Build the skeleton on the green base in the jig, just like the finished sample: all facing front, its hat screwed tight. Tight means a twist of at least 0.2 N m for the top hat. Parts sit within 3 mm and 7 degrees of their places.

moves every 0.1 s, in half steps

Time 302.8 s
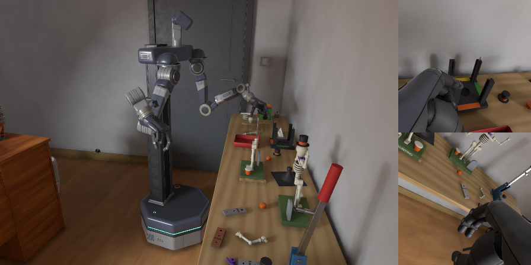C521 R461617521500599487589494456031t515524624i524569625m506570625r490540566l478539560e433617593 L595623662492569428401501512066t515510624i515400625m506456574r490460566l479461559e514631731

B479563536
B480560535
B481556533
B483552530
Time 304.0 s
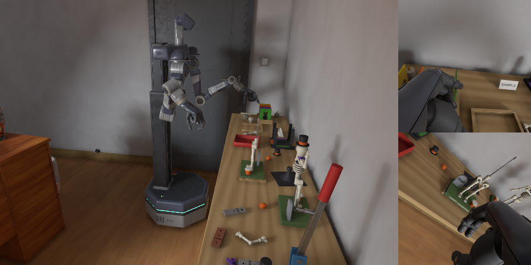C521 R493617577503599487596494474031t515524624i524569625m506570625r490540566l478539560e452617642 L597623742506569428400501492066t515510624i515400625m506456574r490460566l479461559e504631794

hold
hold
hold
hold
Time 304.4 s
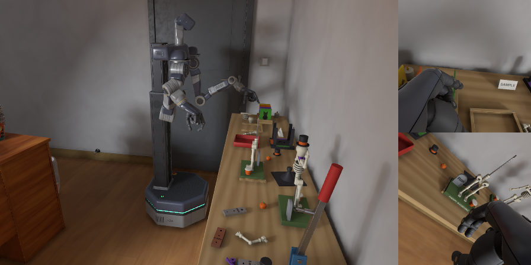C521 R493617577503599488596494474031t515524624i524569625m506570625r490540566l478539560e452617642 L597623741506569428400501492066t515510624i515400625m506456574r490460566l479461559e504631794

hold
hold
L494510525498506501500
L488522552496514502500
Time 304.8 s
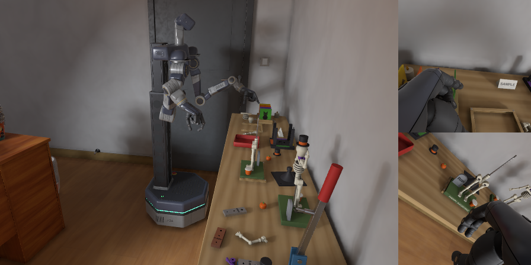C521 R493617576503599488596494474031t515524624i524569625m506570625r490540566l478539560e452617642 L597624743505569428400501494066t515510624i515400625m506456574r490460566l479461559e503632794

L485532568496520500500
L485538577496522500500
L488544580496522502500
L495546579496522502500
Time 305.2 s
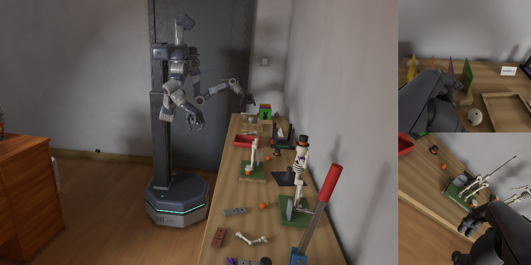C521 R493617577503599488596494474031t515524624i524569625m506570625r490540566l478539560e452617642 L594633759493566426400500510066t515510624i515400625m506456574r490460566l479461559e501632796

L502546572496518500500
L508544560497512499500
L508536547498510501500
L507526534498508501500
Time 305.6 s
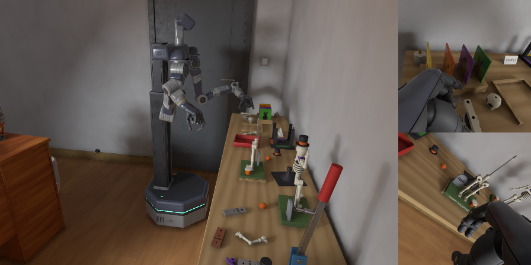C521 R493617577503599488596494474031t515524624i524569625m506570625r490540566l478539560e452617642 L595642772484564425402500521066t515510624i515400625m506456574r490460566l479461559e505630800

L502514519
L499504507
L498500501
hold
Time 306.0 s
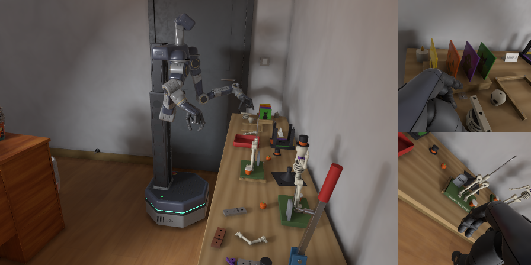C521 R493617577503599488596494474031t515524624i524569625m506570625r490540566l478539560e452617642 L595644775483564425403500522066t515510624i515400625m506456574r490460566l479461559e507630800

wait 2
L498500501
hold
L500500500
hold
